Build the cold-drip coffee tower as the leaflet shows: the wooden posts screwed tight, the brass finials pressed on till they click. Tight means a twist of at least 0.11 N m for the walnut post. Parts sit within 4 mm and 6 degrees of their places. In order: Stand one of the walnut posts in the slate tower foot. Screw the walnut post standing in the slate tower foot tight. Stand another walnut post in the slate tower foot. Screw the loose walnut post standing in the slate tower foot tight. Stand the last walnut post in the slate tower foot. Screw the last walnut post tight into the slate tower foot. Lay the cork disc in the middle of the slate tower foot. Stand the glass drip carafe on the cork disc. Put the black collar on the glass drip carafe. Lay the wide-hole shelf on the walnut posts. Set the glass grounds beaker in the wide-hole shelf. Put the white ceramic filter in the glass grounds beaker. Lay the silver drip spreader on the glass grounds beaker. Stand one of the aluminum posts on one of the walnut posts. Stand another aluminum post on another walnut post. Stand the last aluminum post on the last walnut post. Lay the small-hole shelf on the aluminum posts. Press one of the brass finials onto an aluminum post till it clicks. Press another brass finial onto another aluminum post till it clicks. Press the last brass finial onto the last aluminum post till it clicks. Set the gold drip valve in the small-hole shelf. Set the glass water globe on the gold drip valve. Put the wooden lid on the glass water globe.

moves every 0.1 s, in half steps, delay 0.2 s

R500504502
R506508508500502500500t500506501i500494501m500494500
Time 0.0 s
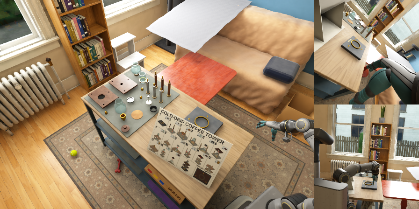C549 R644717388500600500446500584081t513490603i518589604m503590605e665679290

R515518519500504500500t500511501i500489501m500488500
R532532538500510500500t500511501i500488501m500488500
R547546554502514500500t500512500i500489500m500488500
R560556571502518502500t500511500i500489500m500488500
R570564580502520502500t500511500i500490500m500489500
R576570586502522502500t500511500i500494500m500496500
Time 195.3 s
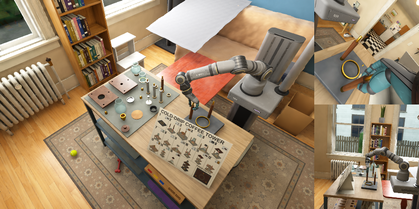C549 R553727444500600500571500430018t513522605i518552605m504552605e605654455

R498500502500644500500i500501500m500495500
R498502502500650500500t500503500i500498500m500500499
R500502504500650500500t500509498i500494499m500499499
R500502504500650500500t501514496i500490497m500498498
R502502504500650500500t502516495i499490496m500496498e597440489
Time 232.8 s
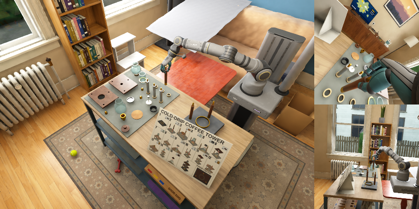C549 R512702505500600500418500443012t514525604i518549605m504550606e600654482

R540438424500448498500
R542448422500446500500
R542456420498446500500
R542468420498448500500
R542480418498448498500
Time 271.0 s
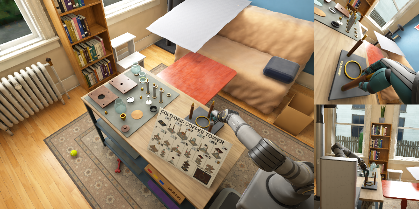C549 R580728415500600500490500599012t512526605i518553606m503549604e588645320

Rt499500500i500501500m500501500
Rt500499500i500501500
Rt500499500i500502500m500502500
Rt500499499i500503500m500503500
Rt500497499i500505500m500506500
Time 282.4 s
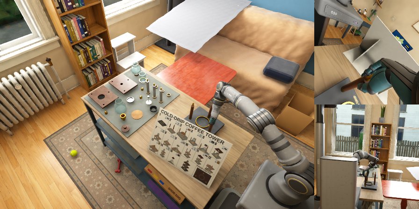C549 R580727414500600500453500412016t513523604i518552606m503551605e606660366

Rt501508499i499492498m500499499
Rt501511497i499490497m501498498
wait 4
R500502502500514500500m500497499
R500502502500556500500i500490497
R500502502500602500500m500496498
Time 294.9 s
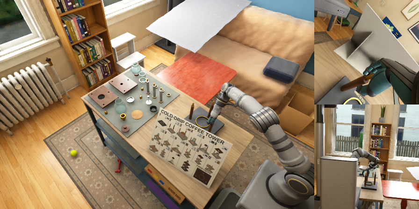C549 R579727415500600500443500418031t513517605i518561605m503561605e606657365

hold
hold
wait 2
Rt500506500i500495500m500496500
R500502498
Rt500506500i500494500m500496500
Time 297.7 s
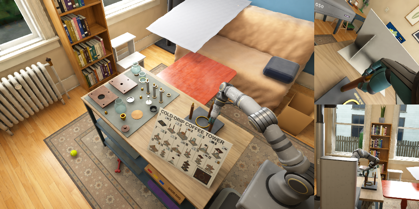C549 R579727415500600500426500433013t513524605i517552605m503549605e606651361

R500502502500654500500t501514496m501496498
R500502500500654500500
R502502500500654500500
R502502500500654500500i499493498
R502504498500648498500e481472411
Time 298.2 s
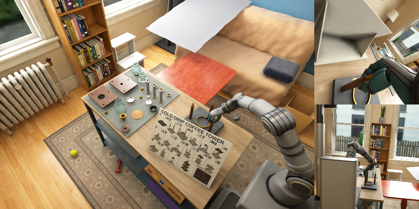C549 R579727415500600500405500531013t512524605i518551605m504548605e607635344

R504506498500634498500e435510405
R502506500500620498500e380566386
R500502502504596500500e364600385
R498498502504562498500
Rt502511496i499489496m500494498
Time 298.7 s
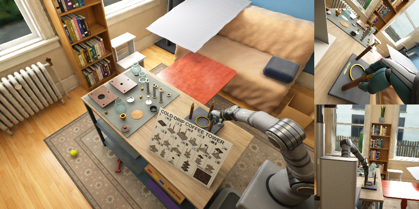C549 R580728415500600497470503595012t512526604i518553605m504549605e594639326

Rt502509497i499490497m500495498
Rt503508497i499491497
Rt503509498i499493498m500497499
Rt502507498i500494498m500498499
Rt500503500i500498500m500499500
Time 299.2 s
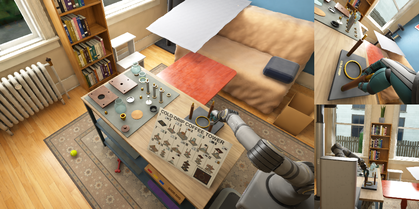C549 R580728415500600499490501599013t512525604i518552605m503548605e587646320

Rt499500500i500501500m500501500
Rt500499500i500501500
Rt500499500i500502500m500502500
R500502502t500498500i500502500m500502500
Rt500495500i500505500m500506500
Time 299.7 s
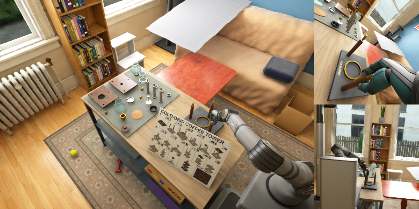C549 R580727415500600499489501599017t512523605i518554606m503550606e587646320

Rt501493500i500506500m500512499
Rt501496500m500509500
Ri500503500
Rm500501500
hold
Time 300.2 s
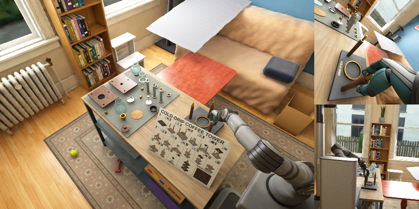C549 R580727415500600499489501599031t513517605i518561606m503561605e587646320

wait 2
R500502500500496500500
R502506500500470500500
R502508500498438500500e606408580
R502506500500406502500e637400605
R500496504502386502500
R498490504504374504500
R496494504502368504500
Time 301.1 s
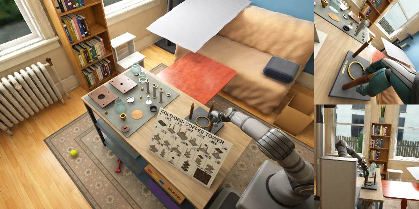C549 R580729414501600498458502591031t513517605i518561606m503561605e603633333

R498500502500366504500
R500502500500366502500
R502504498498366502500
R502504498498366500500
R504506498498366500500
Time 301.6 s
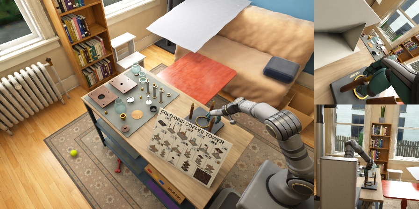C549 R579727415500600501403500524031t513517605i518561606m503561605e606638348

R504504498498368500500
R504504496498368500500
R504504498498370500500
R504504498498390500500
R502504500498430500500
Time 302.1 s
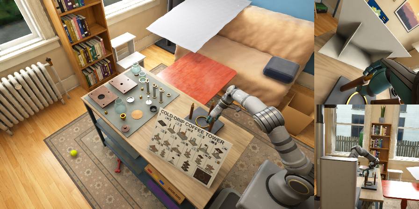C549 R579727415500600501422500438031t513517605i518561606m503561605e606653362

hold
hold
hold
hold
R500502500500500500500
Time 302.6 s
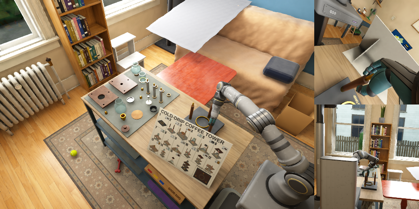C549 R580727414500600500452500412031t513517605i518561606m503561605e605660366

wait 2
Rt500506500i500494500m500495500
R502502500
Rt500506500i500494500m500495500
Rt500505500i500494500m500495500
Rt500505500i500494500m500495500
Rt500500499i500494500m500495500
Ri500499500m500495500
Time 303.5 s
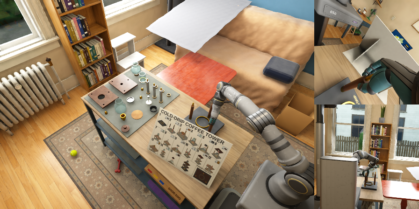C549 R580727414500600500452500412017t513524605i518553606m503554605e605660366

Ri500499499m500495500
hold
Rt501507499i499492498m500499499
Rt501512498i499489497m501498498
Rt501512497i499489497m501497498
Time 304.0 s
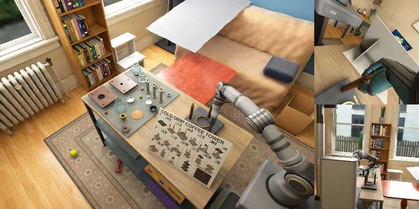C549 R580727414500600500452500412015t513523604i518552606m503549606e605660366

hold
Rm500496498
hold
Rt501511497i499489496
R500502500500524500500
R500502502500570500500t501512497
R498502502500614500500
R500502502500642500500t501513496
R500502502500650500500t502515496i499488496m500496498
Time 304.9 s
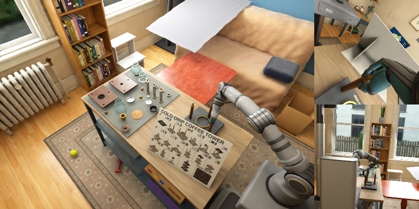C549 R580727414500600500437500423013t512524604i518551606m503549605e606654363

R500502504500654500500t502516495i499487495
R500502504500654500500
R502502504500654500500
R502502502500654500500t501516495
R504502502500654498500
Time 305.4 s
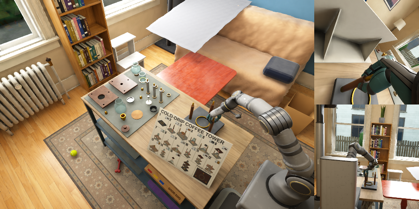C549 R579727415500600500401500515013t513524604i517550606m503548604e607637347

R504504502500648498500e465482406
R506506502500634498500t506517495e415526398
R506506502502620498500e368582381
R504500504504590498500t510515496i499488496m501494498
hold
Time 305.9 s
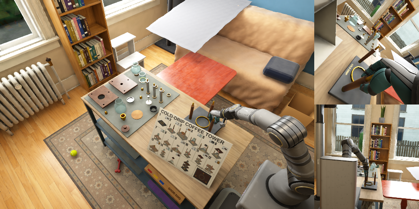C549 R580728415500600497459502591011t507526603i518550606m503550605e597636329

Ri499484494m500498499
R496500502502506498500
hold
Rt510514495m500501500
hold
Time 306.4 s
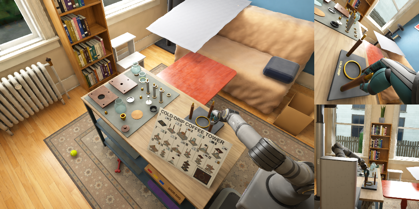C549 R581727415499600500490500600009t508526604i518551606m503546603e587645320

R500502500500500500500t511514496m501499500
hold
hold
hold
hold
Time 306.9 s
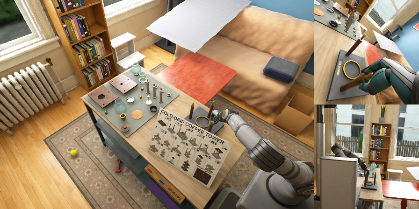C549 R581727415499600500491500600010t510526604i519551606m504546603e587645320

Rt506508498i499492498
R492502500498496498500t500501500i500499500
R490500499t500499500i500501500m500501500
Rt500498500i500501500m500502500
Rt501498500i500502499m500503500
Rt501498500i500502500m500503500
Rt502493500i500509499m500510500
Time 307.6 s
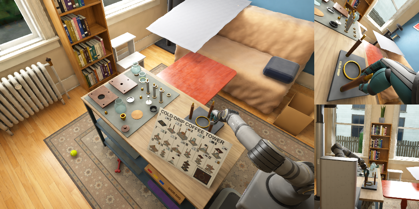C549 R580727415500600500491500600015t509523604i519553606m504548604e587645320

Rt503491500m500514501
Rt502495500i499506499m500513501
Rt502499500m500505501
Rt501502500
hold
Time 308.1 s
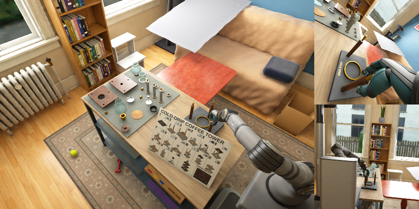C549 R580727415500600500490500599032t512517604i518561605m504562605e587645320

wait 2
R502504502500484500500
R502506500498454500500
R502506500498422500500
R502502502500402502500
R500498502502390502500
R498496502502386502500
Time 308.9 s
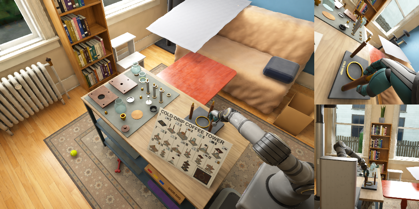C549 R580728415501600498466502594031t513518604i518561605m504562605e597636329

R498498502502386502500e519514567
R500502502500386502500
R502504500500398502500
R504504500498430502500
hold
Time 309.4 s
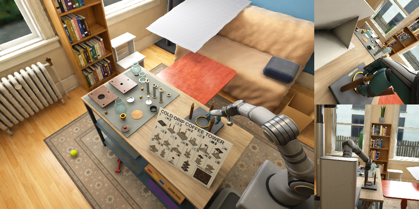C549 R579727415501600500410501544031t513518604i518561605m504562605e602638343

hold
hold
hold
hold
hold
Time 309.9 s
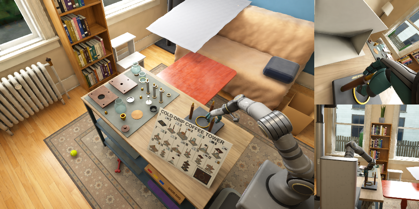C549 R580727415500600500403500523031t513518604i518561605m504562605e603640346

R500502498t500504500i500496500m499496500
Ri500495500m499495500
Rt500504500m500495500
Rt500504500i500495500m500495500
Rt500504500i500495500m500495500
R500504500500506500500t500504500i500495500m500495500
R500504502500546500500t500504500i500495500m500495500
